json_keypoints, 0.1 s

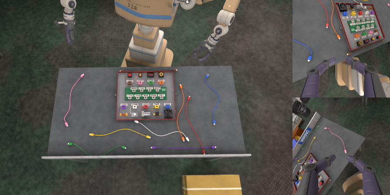R 465 -352 288, 59 2 -81, -53 -74 -41, 27, tips 0 -23 146, 0 21 147. L 276 443 193, 41 -30 -86, 2 -94 34, 26, tips 0 21 146, 0 -21 146. Base. Camera 1063 348 1437, -32 -11 -94, -31 95 0
{"right": {"points": [394.5, -354.4, 384.6, 477.9, -334.7, 297.4, 452.9, -369.5, 278.3], "thumb": [0.0, -22.6, 145.5], "index": [0.0, 21.0, 146.8]}, "left": {"points": [226.7, 479.2, 296.5, 276.1, 421.3, 201.0, 275.2, 464.6, 185.3], "thumb": [0.0, 21.5, 145.6], "index": [0.0, -21.2, 146.3]}, "base": [0.0, 0.0, 0.000]}

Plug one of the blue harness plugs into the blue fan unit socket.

{"right": {"points": [394.5, -353.3, 384.9, 478.0, -333.7, 297.7, 452.9, -368.7, 278.6], "index": [0.0, 21.1, 146.4]}, "left": {"points": [226.6, 480.4, 296.0, 276.1, 422.1, 200.5, 275.1, 466.0, 184.7], "thumb": [0.0, 21.7, 145.6], "index": [0.0, -21.9, 146.4]}, "base": [-7.8, 53.5, -0.008]}
